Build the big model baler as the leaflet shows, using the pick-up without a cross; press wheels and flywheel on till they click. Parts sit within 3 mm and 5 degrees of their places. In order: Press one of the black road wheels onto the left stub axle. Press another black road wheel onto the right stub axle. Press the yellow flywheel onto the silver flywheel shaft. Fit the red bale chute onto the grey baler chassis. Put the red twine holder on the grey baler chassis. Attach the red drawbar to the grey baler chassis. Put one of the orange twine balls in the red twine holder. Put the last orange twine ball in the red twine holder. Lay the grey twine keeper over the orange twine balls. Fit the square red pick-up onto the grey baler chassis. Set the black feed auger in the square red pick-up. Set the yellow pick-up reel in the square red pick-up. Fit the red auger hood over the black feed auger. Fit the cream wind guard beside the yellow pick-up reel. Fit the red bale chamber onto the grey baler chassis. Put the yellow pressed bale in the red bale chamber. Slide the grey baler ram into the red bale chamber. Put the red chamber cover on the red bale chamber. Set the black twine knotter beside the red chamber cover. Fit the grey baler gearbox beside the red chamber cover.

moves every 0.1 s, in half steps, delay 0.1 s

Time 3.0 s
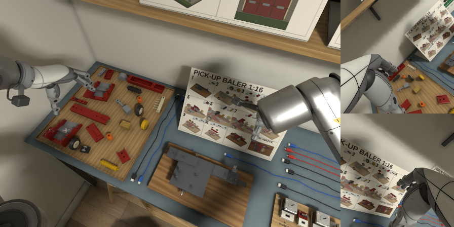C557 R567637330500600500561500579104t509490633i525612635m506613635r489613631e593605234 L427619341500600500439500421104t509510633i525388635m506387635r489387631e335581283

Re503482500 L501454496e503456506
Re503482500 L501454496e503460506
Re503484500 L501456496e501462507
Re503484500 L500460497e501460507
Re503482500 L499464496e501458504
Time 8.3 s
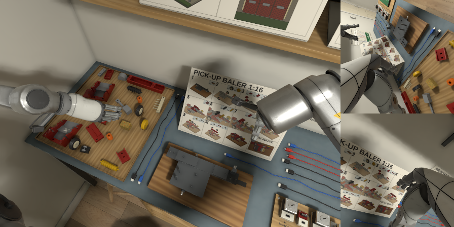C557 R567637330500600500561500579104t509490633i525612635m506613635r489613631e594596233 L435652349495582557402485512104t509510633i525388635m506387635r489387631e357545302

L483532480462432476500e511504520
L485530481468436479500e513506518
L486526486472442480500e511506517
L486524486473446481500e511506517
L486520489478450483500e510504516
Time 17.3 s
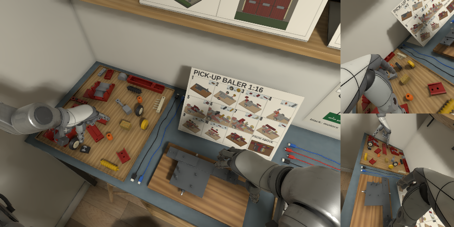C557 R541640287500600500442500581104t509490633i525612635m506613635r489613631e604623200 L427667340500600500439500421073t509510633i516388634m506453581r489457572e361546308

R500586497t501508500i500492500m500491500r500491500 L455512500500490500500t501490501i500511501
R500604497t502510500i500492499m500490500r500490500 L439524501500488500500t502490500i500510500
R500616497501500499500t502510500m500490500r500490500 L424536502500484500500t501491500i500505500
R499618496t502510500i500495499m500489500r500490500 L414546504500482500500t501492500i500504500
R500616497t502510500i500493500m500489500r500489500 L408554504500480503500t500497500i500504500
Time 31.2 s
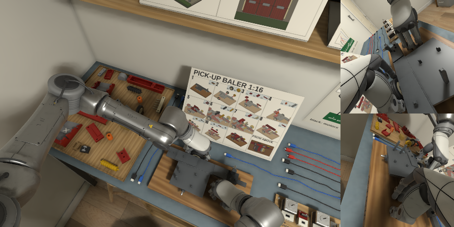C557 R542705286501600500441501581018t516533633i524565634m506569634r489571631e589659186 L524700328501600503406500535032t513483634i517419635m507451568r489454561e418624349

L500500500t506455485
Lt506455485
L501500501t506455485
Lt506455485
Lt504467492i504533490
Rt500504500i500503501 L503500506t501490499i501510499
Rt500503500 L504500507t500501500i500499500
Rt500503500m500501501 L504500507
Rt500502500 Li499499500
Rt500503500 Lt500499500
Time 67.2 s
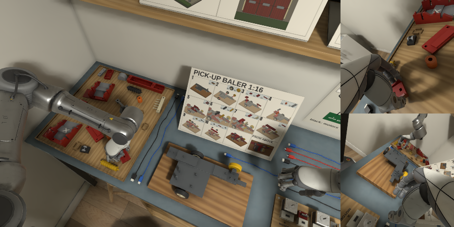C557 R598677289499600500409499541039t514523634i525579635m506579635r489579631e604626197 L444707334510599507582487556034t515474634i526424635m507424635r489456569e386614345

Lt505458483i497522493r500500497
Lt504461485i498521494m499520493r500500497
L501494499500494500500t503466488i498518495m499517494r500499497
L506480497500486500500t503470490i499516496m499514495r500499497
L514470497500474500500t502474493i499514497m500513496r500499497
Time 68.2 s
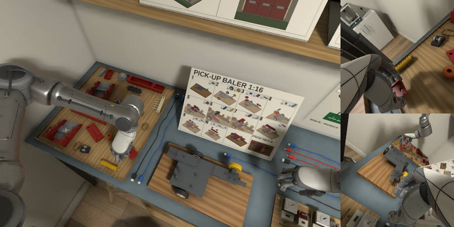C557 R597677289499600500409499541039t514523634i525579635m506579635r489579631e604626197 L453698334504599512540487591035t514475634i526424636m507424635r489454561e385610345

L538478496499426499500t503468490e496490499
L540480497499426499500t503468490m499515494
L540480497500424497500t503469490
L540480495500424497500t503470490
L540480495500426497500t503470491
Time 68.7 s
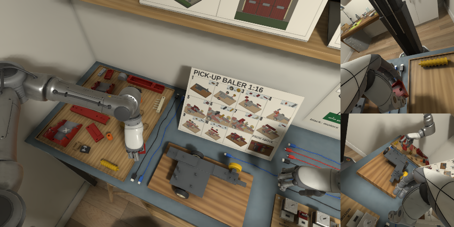C557 R597677289499600500409499541039t514523634i525579635m506579635r489579631e604626197 L463693333496599512475487596034t514475634i526424636m507424635r489454560e382608344

L540480495500426497500t503470491m500514495
L540482495501426499500t503470491
L538484496500426500500t502471491i498515496e487494496
L540484497500424497500t502472491
L540484497500424497500t502472492i498514496m499513495
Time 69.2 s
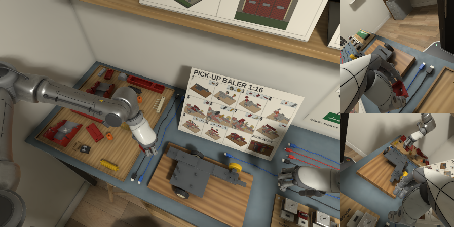C557 R597677289499600500409499541039t514523634i525579635m506579635r489579631e604626197 L473689332489599507421487560034t514475634i526424636m508424635r489454560e378606342

L540486495500426497500t502473492
L540488495501426499500t502473492
L540486495503426497500t502472492
L538486496503426497500t503472491
L538488496503426497500t503471491
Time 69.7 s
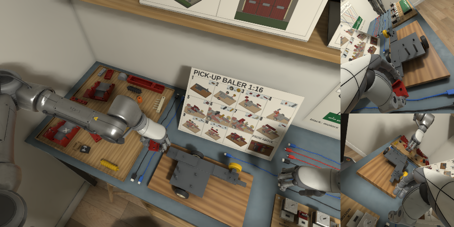C557 R597677289499600500409499541039t514523634i525579635m506579635r489579631e604626197 L483686332487599499401487498034t514475634i526425636m507424635r489454560e378615342

L538490496501424499500t503471491i498515496m499514495
L538492496501424499500t503470491
L540492495503426500500t503470491
L538496493503426500500t503470491
L538498496503424500500t503470491
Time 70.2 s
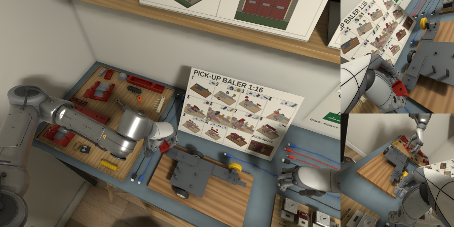C557 R597677289499600500409499541039t514523634i525579635m506579635r489579631e604626197 L493684331490599491423487437034t514475634i526424636m507424635r489454560e391633342

L535504496501430501500t503471491e591554501
L530510496501440501500t503471491e581546496
L521514496501456501500t503471491e565538492
L513516496503472500500t503471491e541528493
L506512497503486500500t503470491e523516495
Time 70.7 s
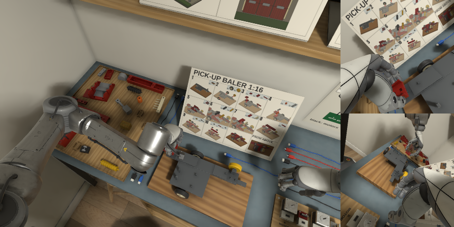C557 R598677289499600500409499541039t514523634i525579635m506579635r489579631e604626197 L500687330495599488460487409034t514475634i526424636m507424635r489454560e408644341

Lt503471491
Lt503471491
Lt503471491
Lt503471491
Lt503471491
Lt503471491
L496498499t503471491
Lt503471491
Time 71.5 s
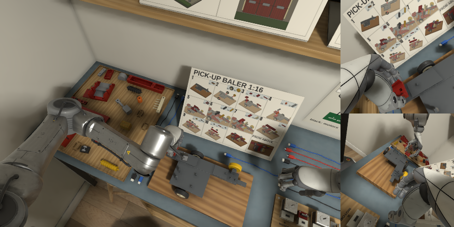C557 R598677289499600501409499541039t514523634i525579635m506579635r489579631e604626197 L501688330495599488462487408034t514475634i526424636m507424635r489454560e409644340

Lt503471491
Lt503471491
Lt503471491
Lt503471491
L499500499t503471491
L499502499t503471491
L499504496503500500500t503471491
L499506496t503471491
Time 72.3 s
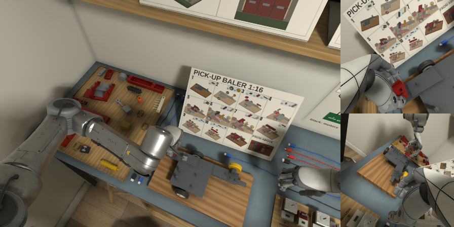C557 R598677289499600501409499541039t514523634i525579635m506579635r489579631e604626197 L500688330495599489462488408034t514475634i526424636m507424635r489454560e409645340

L499510496503500500500t503471491
L499514499t503471491
L499516499t503471491
L499516499t503471491
L499512499t503471491
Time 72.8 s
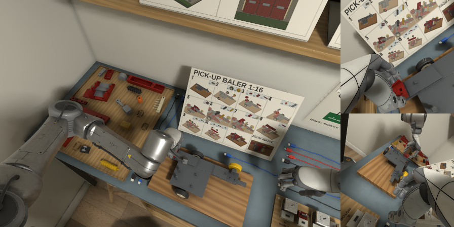C557 R598677289499600501409499541039t514523634i525579635m506579635r489579631e604626197 L501692330495599490462489408034t514475634i526424636m507424635r489454560e409647339

L497506500t503471491
Lt503471491
Lt503470491
L499500499t503470491
Lt503470491
Lt502477494i498512497m499511497
Lt500492499i499504499m500504499
L499498499t500501500i500499500m500499500
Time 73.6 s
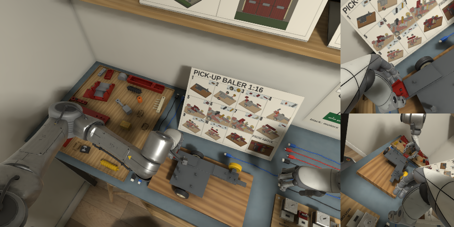C557 R598677289499600501409499541039t514523634i525579635m506579635r489579631e604626197 L501693330495599490462489408035t514475634i525424636m507424635r489454560e408647339

hold
Li500499500m500499500
Lt500500499i500499500m500499500
Lt500502500i500497500m500497500
Lt499505500i500495500m500494500r500501503
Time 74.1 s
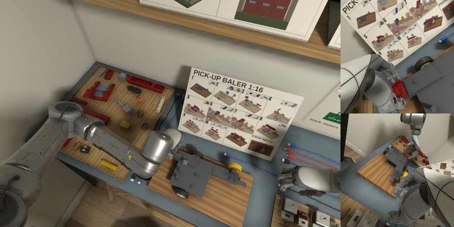C557 R598677289499600501409499541039t514523634i525579635m506579635r489579631e604626197 L501693330495599490462489408040t514478634i526421636m507421636r489454560e408647339

Lm500496500r500502506
L497496500t500502500r500502508
L497488500r500502507
L496478501r500501505
L489468511
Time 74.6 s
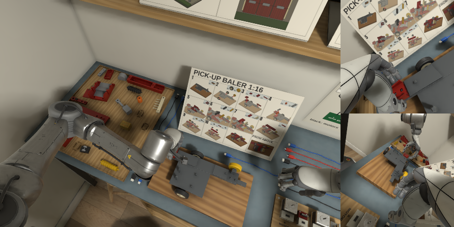C557 R598677289499600501409499541039t514523634i525579635m506579635r489579631e604626197 L500691330495599490462489408048t513481634i526417636m507417636r489457570e408647339

L474464525t500498500i500502500m500502500r500500502
L454472548501498499500t500496500r500500501e446460511
L439484566t501486498i499508499m500507498r500499498e425454506
L429492581501496499500t500498500i500502500m500502500r500499500e412454499
L424496586501496499500t500493499i500505499m500505499r500500499e412450494
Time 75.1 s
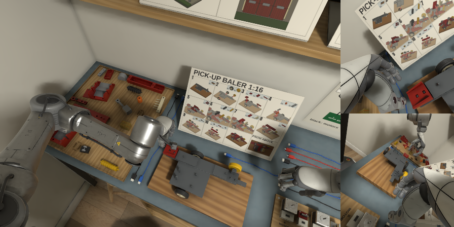C557 R598677289499600501409499541039t514523634i525579635m506579635r489579631e604626197 L489685344496600491463490407034t515472633i525423635m507422634r489456570e393637341

L423498587504496499500t499506501i501498500m500498501r500501501
L423496587504496499500i500498500
L422498586503496500500t499505501r500500501
L423498587503496500500
L423498587504496499500
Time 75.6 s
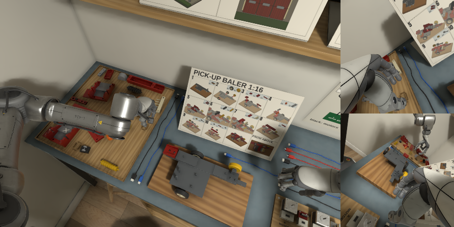C557 R597677289499600501409499541039t514523634i525579635m506579635r489579631e604626197 L470685367497600493466492406041t514478634i525421635m507420635r489457571e373624337

L424498586503496497500e456456484
L424496586503496497500
L424496586504494499500
L423498584
L424500586504496499500
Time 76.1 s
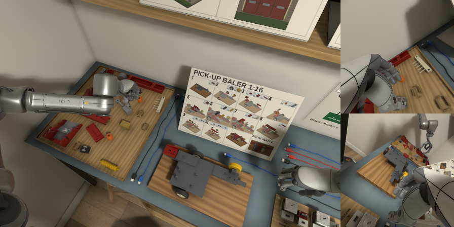C557 R597677289499600501409499541039t514523634i525579635m506579635r489579631e604626197 L450685390498600494470494405041t514478634i525421635m507420635r489457571e363614333

L424502586504496499500
L423504584504496499500
L424504586503496500500e501494501
L424504586503494500500e507498504
L426506584504494499500e514504511
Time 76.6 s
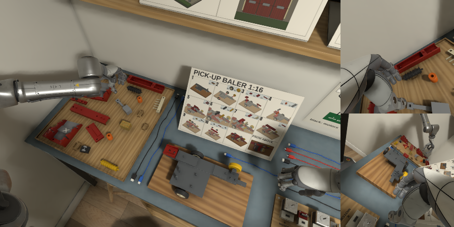C557 R597677289500600501409499541039t514523634i525579635m506579635r489579631e604626197 L431686413499600496473496404041t514478634i525421635m507420635r489457571e361611332

L426512584
L426512584506496500500
L427514583
L429516581504496501500
L430516580504496501500
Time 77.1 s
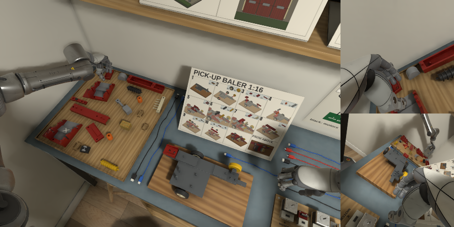C557 R597677289500600500409499541039t514523634i525579635m506579635r489579631e604626197 L412690436500600498476498403041t514478634i525421635m507420635r489457571e367615336

L440518570504496501500
L453518555503496500500
L476512530
L493504507
hold
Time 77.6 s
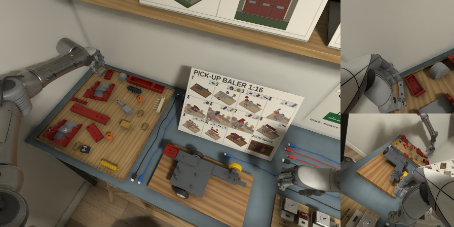C557 R597677290500600500409499541039t514523634i525579635m506579635r489579631e604626197 L401694449501600499478500402041t514478634i525421635m507420635r489457571e377621340

hold
hold
hold
L504498496
L506496494
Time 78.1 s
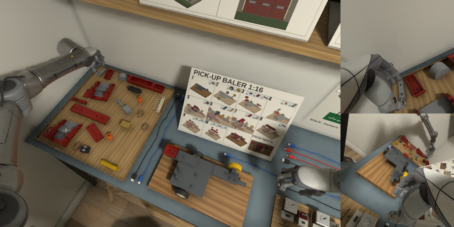C557 R597677289499600500409499541039t514523634i525579635m506579635r489579631e604626197 L402694449500600500479500402041t514478634i525421635m507420635r489457571e377621340

hold
hold
hold
L506502497
L511508500
L520516503501498501500
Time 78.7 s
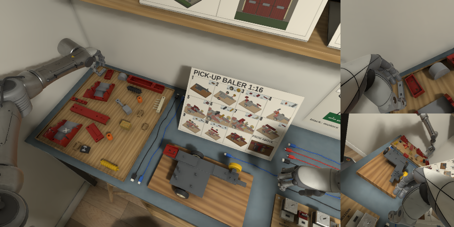C557 R597677289500600500409499541039t514523634i525579635m506579635r489579631e604626197 L403695449500600500478500402041t514478634i525421635m507420635r489457571e378622340

L524522507
L527528507500498500500
L527528507501498499500
L521524504
L514520500501498501500
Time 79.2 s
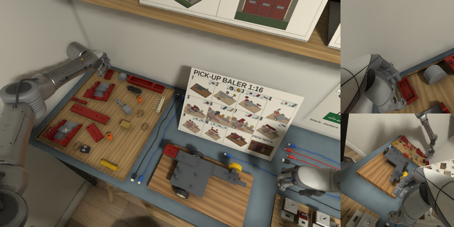C557 R597677289499600500409499541039t514523634i525579635m506579635r489579631e604626197 L409702451501600500480500402041t514478634i525421635m507420635r489457571e388627343

L506516497
L501514496
L501508496500498500500
L501506493500494500500
L503506492500484500500
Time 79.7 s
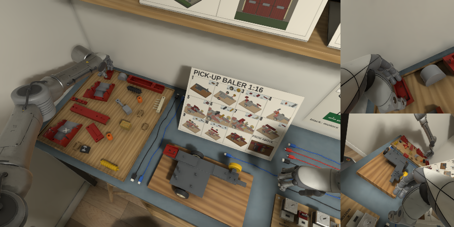C557 R597677289499600501409499541039t514523634i525579635m506579635r489579631e604626197 L410705452500600500482500402041t514478634i525421635m507420635r489457571e391630343

L504506490500474500500e497500500
L507502490500468500500e501502499
L507502490500466500500t500501500e507508499
L509502489500464500500
L506502489500464500500
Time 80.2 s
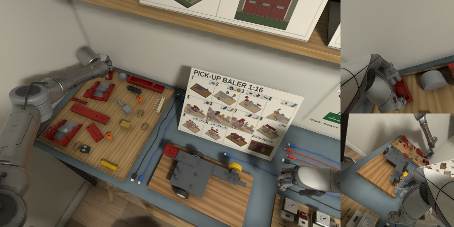C557 R597677289499600500409499541039t514523634i525579635m506579635r489579631e604626197 L411706451500600500506500400040t514477634i525421635m507421635r489457571e389630342

L509502489500464500500
L507502490500464500500t500502500
L507502490501466501500
L506502489501466501500
L506502489500464500500t500503500
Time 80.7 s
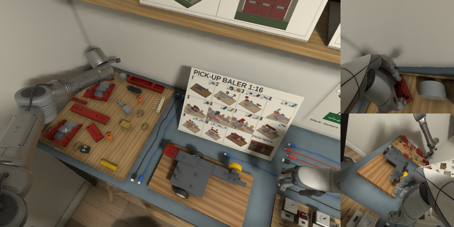C557 R597677289499600500409499541039t514523634i525579635m506579635r489579631e604626197 L413706449500600500537500407040t514477634i525421635m507421635r489457571e393632343

L506502489500466500500
L507502490500472500500m499500500
L506500492500480500500
L503494494t499503501
L501486496t499506501i500497500m500497500
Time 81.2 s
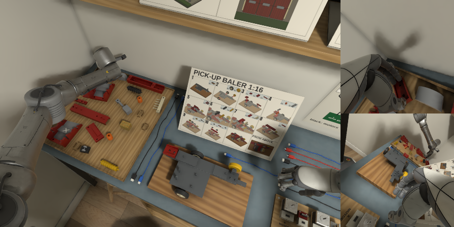C557 R597677289499600500409499541039t514523634i525579635m506579635r489579631e604626197 L414706448501600500558500419041t514478633i525421635m506421635r489457571e398633344

L499480496t499509500i501493500m500493500
L497476494t499508500i501488500m500488500
L496480493t499508500i500486500m500485500
L494484494500498500500t499508500i500484499m500484499
L497488494i500487499m500487499
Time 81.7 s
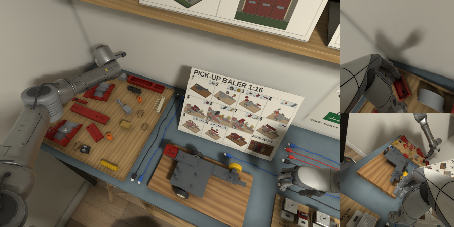C557 R597677289499600500409499541039t514523634i525579635m506579635r489579631e604626197 L413702447500600500558500419067t512489634i526406635m507406635r489457571e395631344

L497488494i500497500m500497500
L497488494i500504501m500504501
L496486493i500506501m500506501
L496486493
L496488493m500502500e503490506
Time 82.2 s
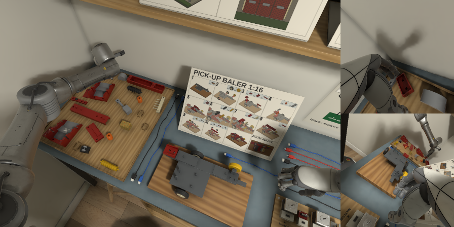C557 R597677289499600500409499541039t514523634i525579635m506579635r489579631e604626197 L413699447500600500559500419075t511494634i526403636m507403636r489457571e393630344

L497488494
L497488494
L497490494
hold
hold
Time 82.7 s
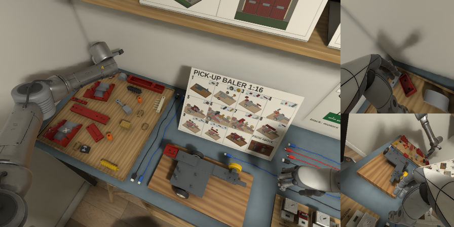C557 R597677289499600500409499541039t514523634i525579635m506579635r489579631e604626197 L412697446500600500559500419074t511494634i526404636m507404635r489457571e391628344

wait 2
L499496496
hold
L497496497
L499496496
hold
